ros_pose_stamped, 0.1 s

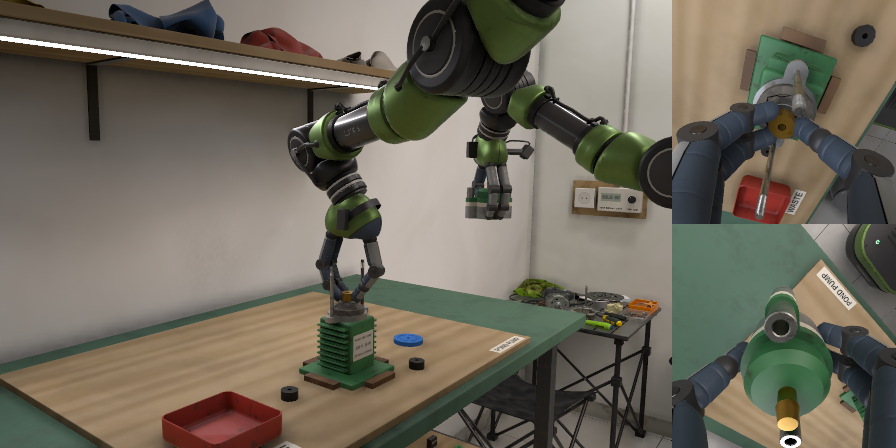R 592 -372 249, 0 0 -100, -75 66 0, 49, tips 0 -33 145, 12 34 146, -12 33 146. L 639 5 145, 6 2 -100, -98 -20 -6, 10, tips 0 15 145, 12 -13 146, -12 -12 146. Base. Camera 60 715 366, 64 -76 -12, -76 -65 0
right_pose: {position: {x: 0.5923, y: -0.3721, z: 0.2493}, orientation: {x: -0.412, y: 0.911, z: -0.001, w: 0.001}}
right_gripper: {position: 0.0489}
right_thumb: {thumb_x: 0.0000, thumb_y: -0.0327, thumb_z: 0.1449}
right_index: {index_x: 0.0115, index_y: 0.0335, index_z: 0.1461}
right_middle: {middle_x: -0.0115, middle_y: 0.0330, middle_z: 0.1463}
left_pose: {position: {x: 0.6386, y: 0.0045, z: 0.1453}, orientation: {x: -0.774, y: 0.632, z: -0.018, w: 0.027}}
left_gripper: {position: 0.0101}
left_thumb: {thumb_x: 0.0000, thumb_y: 0.0149, thumb_z: 0.1451}
left_index: {index_x: 0.0115, index_y: -0.0125, index_z: 0.1458}
left_middle: {middle_x: -0.0115, middle_y: -0.0121, middle_z: 0.1457}
base: {forward: 0.0000, left: 0.0000, turn_left: 0.000}

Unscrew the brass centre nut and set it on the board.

right_pose: {position: {x: 0.5923, y: -0.3720, z: 0.2502}, orientation: {x: -0.412, y: 0.911, z: -0.001, w: 0.001}}
right_gripper: {position: 0.0338}
right_thumb: {thumb_x: 0.0000, thumb_y: -0.0102, thumb_z: 0.1382}
right_index: {index_x: 0.0115, index_y: 0.0152, index_z: 0.1419}
right_middle: {middle_x: -0.0115, middle_y: 0.0157, middle_z: 0.1423}
left_pose: {position: {x: 0.6393, y: 0.0040, z: 0.1482}, orientation: {x: -0.930, y: 0.368, z: -0.001, w: 0.006}}
left_gripper: {position: 0.0000}
left_thumb: {thumb_x: 0.0000, thumb_y: -0.0004, thumb_z: 0.1392}
left_index: {index_x: 0.0115, index_y: -0.0030, index_z: 0.1422}
left_middle: {middle_x: -0.0115, middle_y: -0.0039, middle_z: 0.1429}
